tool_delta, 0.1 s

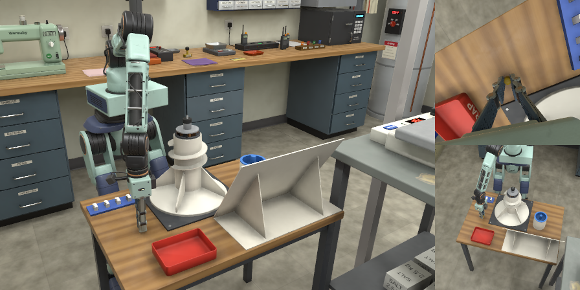R -235 723 1007, 0 100 -1, -36 1 93, 16. Base. Camera 737, 1 40 92, 100 -1 0

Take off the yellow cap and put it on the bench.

R499499502500500500529 B500500500
